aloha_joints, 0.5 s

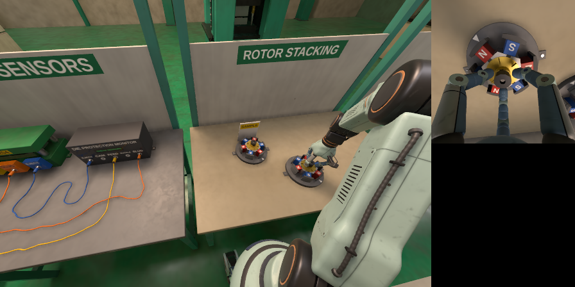R joints 44 32 102 7 41 -96, 353 -351 89, 0 0 -100, 69 73 0, 38, tips 0 -27 146, 24 13 146, -23 14 147. Torso joints 301. Base. Camera 47 196 700, 64 -12 -76, -18 -98 0
[0.771, 0.564, 1.789, 0.117, 0.715, -1.668, 0.27, 0.000, -0.027, 0.146, 0.024, 0.013, 0.146, -0.023, 0.014, 0.147, 0.301, 0.000, 0.000, 0.000]

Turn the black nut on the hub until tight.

[0.770, 0.563, 1.789, 0.116, 0.714, -1.497, 0.21, 0.000, -0.023, 0.146, 0.020, 0.011, 0.146, -0.019, 0.011, 0.147, 0.301, 0.000, 0.000, 0.000]
